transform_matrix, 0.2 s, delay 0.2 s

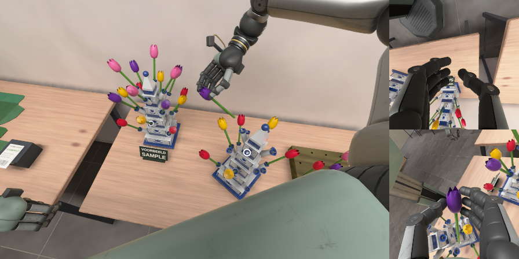R 483 -193 458, -39 71 -58, 89 13 -44, 25, tips 0 -21 145, 23 18 146, 0 22 147, -23 17 146. L 349 365 274, 10 -25 -96, 71 70 -11, 14, tips 0 16 145, 23 -15 146, 0 -15 147, -23 -15 147. Base. Head -19 55. Camera 123 -22 830, 53 -18 -82, -32 -95 0
right matrix: 0.233 0.889 -0.394 0.483 0.692 0.133 0.710 -0.193 0.684 -0.437 -0.584 0.458; gripper: 0.025; thumb: 0.000 -0.021 0.145; index: 0.023 0.018 0.146; middle: 0.000 0.022 0.147; ring: -0.023 0.017 0.146
left matrix: -0.697 0.710 0.100 0.349 0.674 0.696 -0.249 0.365 -0.246 -0.106 -0.963 0.274; gripper: 0.014; thumb: 0.000 0.016 0.145; index: 0.023 -0.015 0.146; middle: 0.000 -0.015 0.147; ring: -0.023 -0.015 0.147
base: 0.000 0.000 0.000
head: -0.330 0.967

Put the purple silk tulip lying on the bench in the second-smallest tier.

right matrix: 0.132 0.860 -0.493 0.404 0.567 0.342 0.749 -0.153 0.813 -0.378 -0.442 0.457; gripper: 0.011; thumb: 0.000 -0.013 0.142; index: 0.023 0.015 0.145; middle: 0.000 0.015 0.145; ring: -0.023 0.014 0.145
left matrix: -0.697 0.710 0.101 0.349 0.674 0.696 -0.248 0.364 -0.246 -0.105 -0.964 0.275; thumb: 0.000 0.017 0.145; middle: 0.000 -0.015 0.146
